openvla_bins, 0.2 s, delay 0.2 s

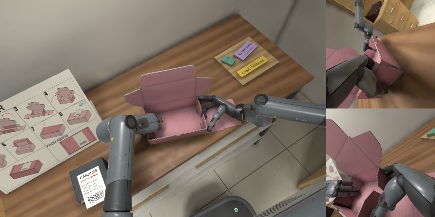R 142 19 914, -89 44 15, -28 -77 57, 96, tips 13 -31 112, 30 117 118, 6 114 124, -12 39 106. L -45 69 913, 5 6 100, -97 25 3, 22, tips 15 -20 125, 25 -60 124, 6 -57 124, -14 -45 63. Base. Camera 858, -7 -47 -88

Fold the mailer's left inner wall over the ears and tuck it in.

128 128 128 128 128 128 255 128 128 128 128 128 128 128 128 128 128 128 128 128 128 128 128 128 128 7 128 126 127 128 129 128 128 129 128 128 127 127 128 128 128
